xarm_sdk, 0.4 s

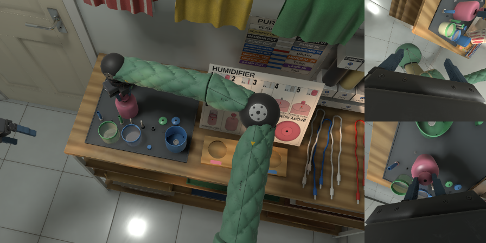R 778 61 153, 0 0 -100, 49 -87 0, 33. L 606 404 217, 0 -58 -82, 0 -82 58, 104. Base. Camera 147 -117 1330, 39 -3 -92, -8 -100 0
right.set_servo_cartesian([778.3, 61.0, 152.7, -179.9, 0.1, 29.5])
right.set_gripper_position(259)
left.set_servo_cartesian([606.0, 404.3, 216.6, 144.8, 0.1, -0.2])
left.set_gripper_position(801)
base.move(0.0, 0.0, 0.0)

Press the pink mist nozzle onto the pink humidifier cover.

right.set_servo_cartesian([778.0, 61.3, 141.4, -179.9, 0.1, 29.5])
right.set_gripper_position(0)
left.set_servo_cartesian([606.1, 404.2, 216.6, 144.8, 0.1, -0.2])
base.move(0.0, 0.1, 0.0)
